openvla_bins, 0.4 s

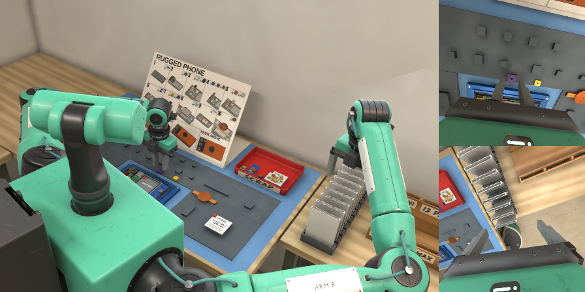R 340 95 1170, -5 80 60, 72 44 -54, 110. L -198 62 1517, -5 80 60, 83 37 -42, 29. Base. Camera 996, 5 -80 -60

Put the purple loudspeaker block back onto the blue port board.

128 128 128 128 128 128 255 128 137 135 128 128 128 68 128 128 128
